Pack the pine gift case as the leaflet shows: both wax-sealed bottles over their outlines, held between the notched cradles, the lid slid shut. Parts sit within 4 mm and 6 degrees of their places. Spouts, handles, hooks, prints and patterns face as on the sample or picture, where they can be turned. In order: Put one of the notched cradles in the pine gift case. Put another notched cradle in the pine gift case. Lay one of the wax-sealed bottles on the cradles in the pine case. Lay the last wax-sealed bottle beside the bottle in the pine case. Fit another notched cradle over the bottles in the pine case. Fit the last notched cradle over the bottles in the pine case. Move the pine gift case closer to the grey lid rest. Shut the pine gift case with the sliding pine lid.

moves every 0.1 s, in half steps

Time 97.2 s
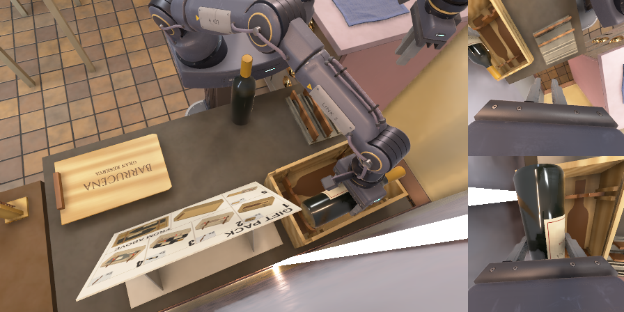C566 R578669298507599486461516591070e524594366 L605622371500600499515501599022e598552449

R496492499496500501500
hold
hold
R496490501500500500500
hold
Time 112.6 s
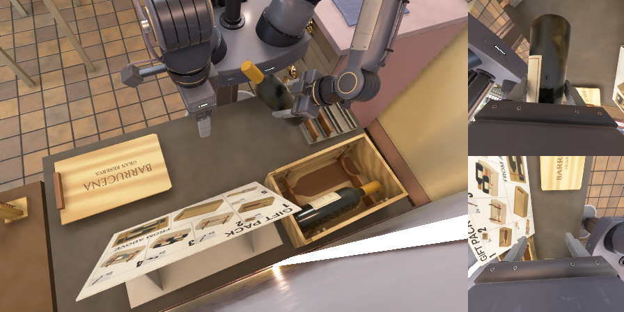C566 R487621328500600500460500592079e457546400 L540658364448578534476525406071e581561403

L569470451497484468500
L569474451497484468500
L569480451498484465500
L568488447496484466500
L567496445497484468500
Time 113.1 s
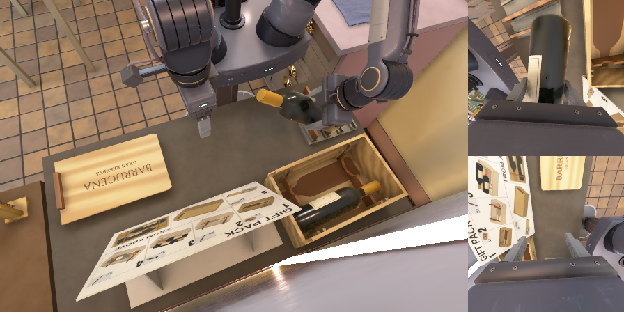C566 R487621328500600500460500592079e457546400 L558653351470592526499527404071e576560404

L569502443497484468500
L566510441496484466500
L562518442496484466500
L561526443496484466500
L555532447496484466500
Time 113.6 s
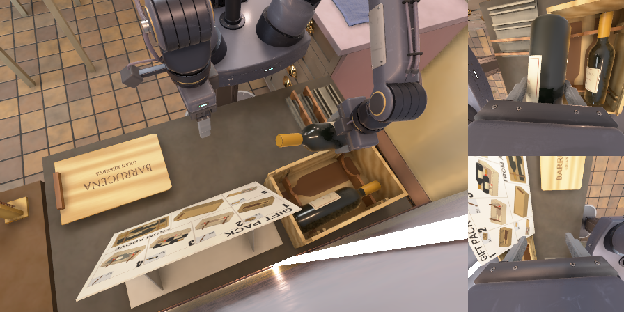C566 R487621328500600500460500592079e457546400 L575658336496598521521522405071e570567394

L550536450496484466500
L539536462497486470500
L528532473498488471500
L516524485498490478500
L509512495497494484500
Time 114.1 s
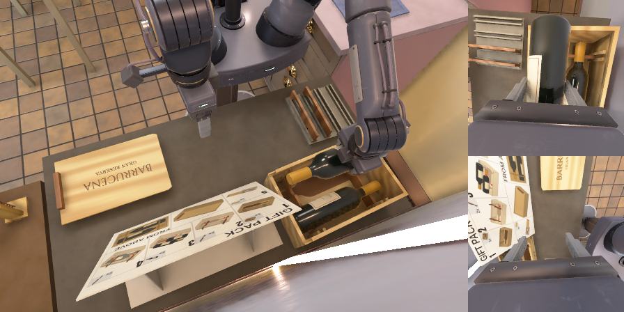C566 R487621328500600500460500592079e457546400 L584668326519596521538512408071e562577384

L504502501498498492500
L501496502499500496500
hold
hold
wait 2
L499492504
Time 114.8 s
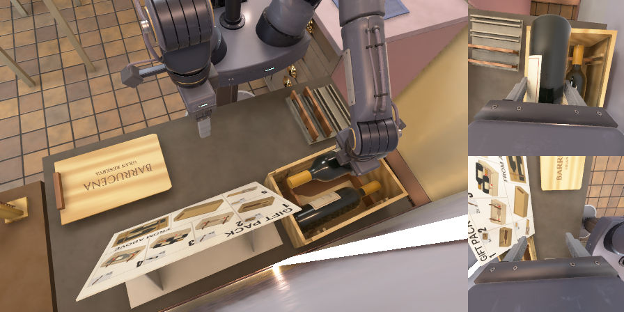C566 R487621328500600500460500592079e457546400 L585669326523595520540510409071e560578384

hold
hold
hold
L501504502499498498500
L501518502
L501538502499500498500
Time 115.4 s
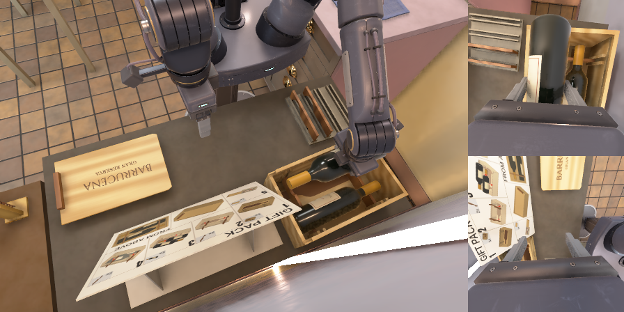C566 R487621328500600500460500592079e457546400 L585671326523595520540509409071e560579383

L500552500
L499562502
L499562502
L499558502
L499552502
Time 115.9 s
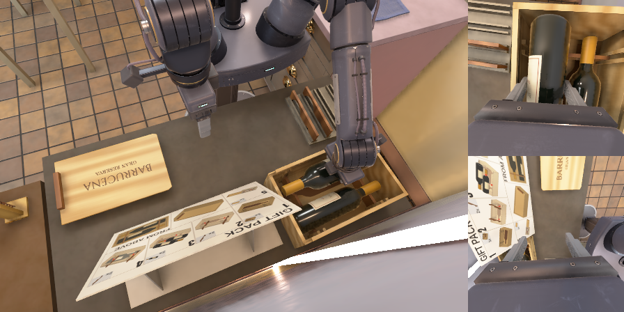C566 R487621328500600500460500592079e457546400 L585688326524595520540509409071e559587378

L501536502
L501522502
L501512502
L499510502
L499506502
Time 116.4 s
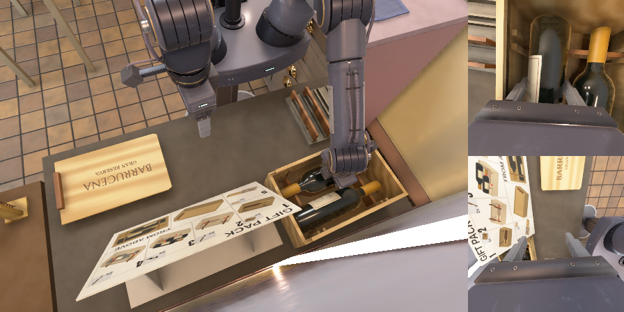C566 R487621328500600500460500592079e457546400 L585697326524595520540509409071e559592375

L500502500
hold
L499500502
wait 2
L501502502500500500510
L501500502500500500505
